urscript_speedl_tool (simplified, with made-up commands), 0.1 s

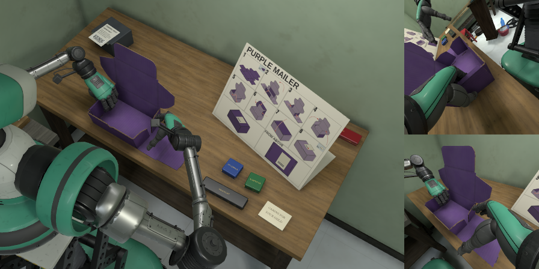R -155 1176 770, -63 77 13, 21 1 98, 96, tips 15 -12 123, 21 106 124, 4 107 125, -13 107 122, -28 103 103. L -361 1278 947, 0 100 0, -76 0 65, 4, tips 15 -38 123, 20 -58 124, 4 -57 124, -12 -55 121, -27 -57 109. Base. Camera 2103, 0 84 54, 100 0 0

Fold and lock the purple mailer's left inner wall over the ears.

right: speedl(in_tool([0.009, 0.012, 0.005, 0.04, -0.20, -0.25]), a=5)
right: rq_move(0)
right: set_thumb([0.002, 0.010, 0.004])
right: set_index([0.000, -0.015, 0.007])
right: set_middle([0.000, 0.000, 0.000])
right: set_ring([0.000, -0.017, 0.001])
right: set_little([0.000, 0.000, 0.000])
left: speedl(in_tool([0.000, 0.000, 0.000, 0.00, 0.00, 0.00]), a=5)
left: rq_move(255)
left: set_thumb([0.000, 0.000, 0.000])
left: set_index([0.000, 0.000, 0.000])
left: set_middle([0.000, 0.000, 0.000])
left: set_ring([0.000, 0.000, 0.000])
left: set_little([0.000, 0.000, 0.000])
set_base([0.000, 0.000, 0.00])
